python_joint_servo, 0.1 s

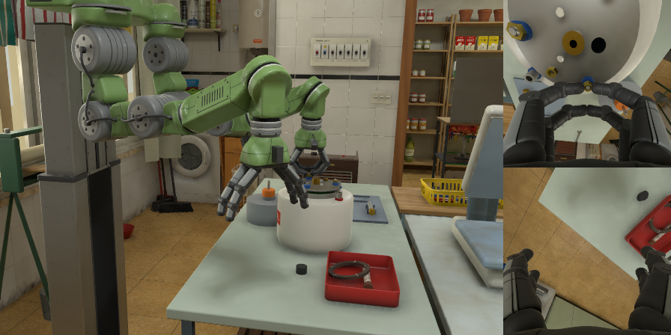R joints 23 -2 87 28 62 -149 -2, 506 -376 229, 0 1 -100, 76 66 0, 126, tips 19 -85 140, 18 85 140, -18 85 140, -18 -85 140. L joints -13 12 56 47 94 164 124, 557 133 189, -4 19 -98, -98 -19 0, 8, tips 19 13 130, 18 -12 130, -18 -6 130, -18 6 130. Torso joints 754. Base. Camera 646 -1236 503, -19 96 -21, 98 19 1
right.servo_j([0.400, -0.031, 1.523, 0.481, 1.076, -2.607, -0.043])
right.gripper.move(0.126)
right.move_thumb(0.019, -0.085, 0.140)
right.move_index(0.018, 0.085, 0.140)
right.move_middle(-0.018, 0.085, 0.140)
right.move_ring(-0.018, -0.085, 0.140)
left.servo_j([-0.227, 0.201, 0.974, 0.819, 1.640, 2.866, 2.167])
left.gripper.move(0.008)
left.move_thumb(0.019, 0.013, 0.130)
left.move_index(0.018, -0.012, 0.130)
left.move_middle(-0.018, -0.006, 0.130)
left.move_ring(-0.018, 0.006, 0.130)
torso.move(0.754)
base.move(0.000, 0.000, 0.000)

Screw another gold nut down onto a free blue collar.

left.servo_j([-0.233, 0.171, 0.972, 0.875, 1.726, 2.757, 1.981])
left.gripper.move(0.000)
left.move_thumb(0.019, 0.009, 0.128)
left.move_index(0.018, -0.005, 0.127)
left.move_middle(-0.018, -0.001, 0.127)
left.move_ring(-0.018, 0.001, 0.127)
